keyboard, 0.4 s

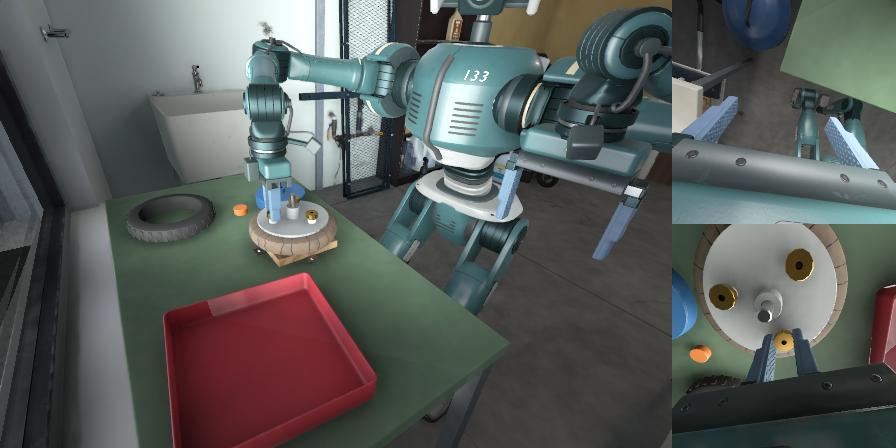R -117 325 583, -1 100 0, 44 1 -90, 22. L 284 216 366, 2 100 0, -64 1 77, 110. Base. Camera 412, 2 52 86, 100 -3 0

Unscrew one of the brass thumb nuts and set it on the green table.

R> q47 x6
